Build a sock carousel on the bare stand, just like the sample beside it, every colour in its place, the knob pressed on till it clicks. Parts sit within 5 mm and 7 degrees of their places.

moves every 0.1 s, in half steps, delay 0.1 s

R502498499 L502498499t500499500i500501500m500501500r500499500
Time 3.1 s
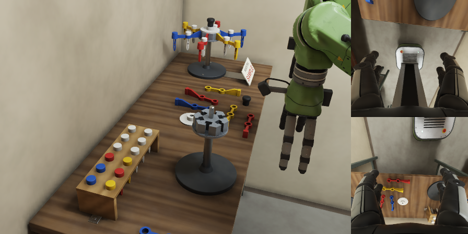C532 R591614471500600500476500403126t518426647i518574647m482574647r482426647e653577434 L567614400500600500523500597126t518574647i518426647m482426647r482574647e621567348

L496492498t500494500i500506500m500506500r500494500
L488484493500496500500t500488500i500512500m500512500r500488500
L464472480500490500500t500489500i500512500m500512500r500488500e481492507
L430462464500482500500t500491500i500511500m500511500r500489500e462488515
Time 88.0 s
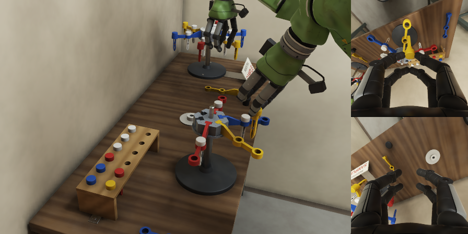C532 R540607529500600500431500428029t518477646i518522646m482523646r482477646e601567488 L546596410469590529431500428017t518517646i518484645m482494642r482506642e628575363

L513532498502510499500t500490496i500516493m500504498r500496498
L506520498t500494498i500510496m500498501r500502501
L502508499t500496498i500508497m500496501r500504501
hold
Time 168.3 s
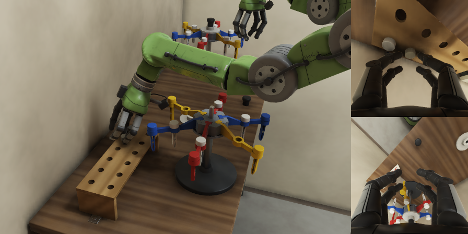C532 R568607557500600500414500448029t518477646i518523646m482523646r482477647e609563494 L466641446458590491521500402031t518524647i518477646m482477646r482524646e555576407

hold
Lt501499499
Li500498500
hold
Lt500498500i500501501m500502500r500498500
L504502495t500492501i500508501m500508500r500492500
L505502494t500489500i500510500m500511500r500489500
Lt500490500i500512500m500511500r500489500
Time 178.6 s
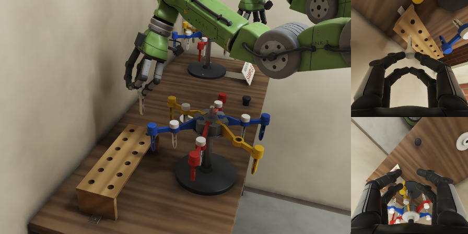C532 R568607557500600500414500448029t518477646i518523646m482523646r482477647e609563494 L483603449460590485537501407017t518517646i518484645m482494642r482506642e565568405

L600450444497584500500
L599476445497584500500r500492496
L594492446496584498500
L594500446498584497500
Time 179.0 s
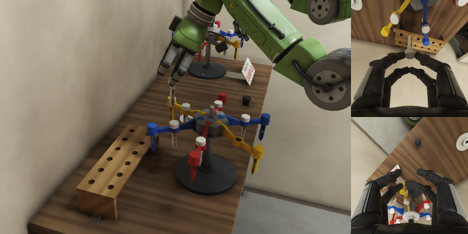C532 R568607557500600500414500448029t518477646i518523646m482523646r482477647e609563495 L503594439458590510478500402017t518517646i518484646m482494643r482506643e584573386

L597500446499586498500
L598500448499586498500
L595500448499584498500
L591500451500580500500e568496475
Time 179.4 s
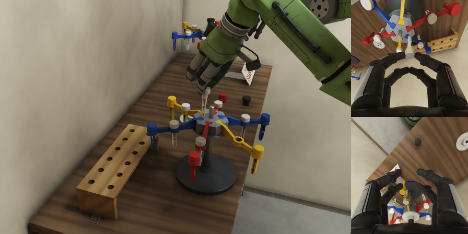C532 R568607557500600500414500448029t518477646i518523646m482523646r482477647e609563495 L523594429471590531427500432017t518517646i518484646m482494643r482506642e602572374

L583502457500574500500e553504488
Re500502500 L565512467499558498500e538510497
L545520477499540498500
L527530486499524498500
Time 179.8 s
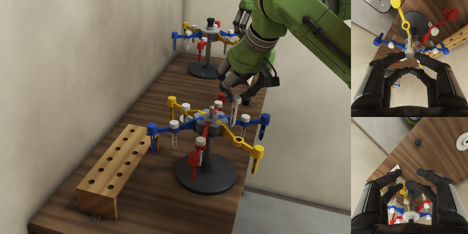C532 R568607557500600500414500448029t518477646i518523646m482523646r482477647e609564495 L539595422487590541404499471017t518517646i518484646m482494643r482506642e612573372

L511530492t500489496i499515494m500505498r500495498
L505520496499504498500t500493498i499509497m500499500r500501500
L503508498t500495498i499507498m500497501r500503501
hold
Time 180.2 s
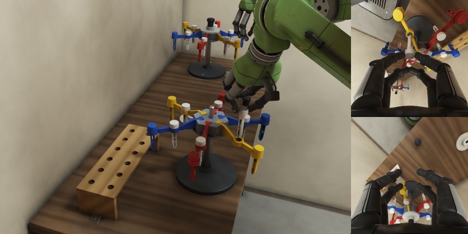C532 R568607557500600500414500448029t518477646i518523646m482523646r482477647e609564495 L541600421491591541402500479017t518517646i518484646m482493643r482507643e614573372

hold
Li499508497
hold
hold
L502504496507500502500
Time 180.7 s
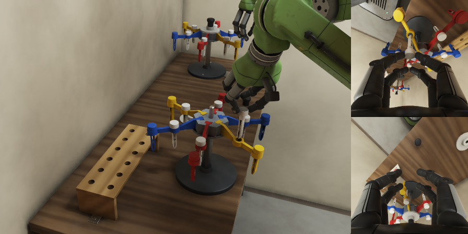C532 R568607557500600500414500448029t518477646i518523646m482523646r482477647e609564495 L541600421491591541402500479018t518518646i518484646m482491644r482508643e614573372

L504508492509498506500
Re500498500 L505514494e518518501
L503520498
L500534500
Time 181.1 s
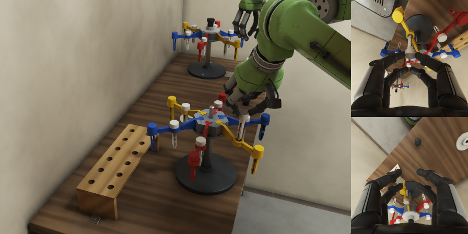C532 R568607557500600500414500448029t518477646i518523646m482523646r482477647e609564495 L542603420488589544402498478018t518518646i518484646m482491644r482508643e617576371

L499544498502500499500
L500550500
L500546500
L502534499t500493498i499509497m500501500r500499500
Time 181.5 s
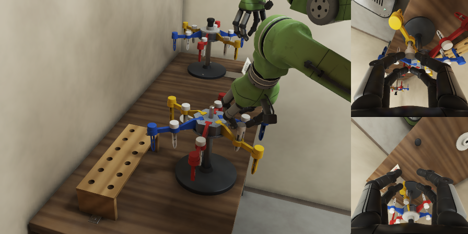C532 R568607557500600500414500448029t518477646i518523646m482523646r482477647e609564495 L541613421489589545402499478018t518518646i518484646m482491644r482508643e619578371

L500520497t500494498i499508497r500500501
L500510497i499508497
Li499508497
Li499508497m500499500r500500499
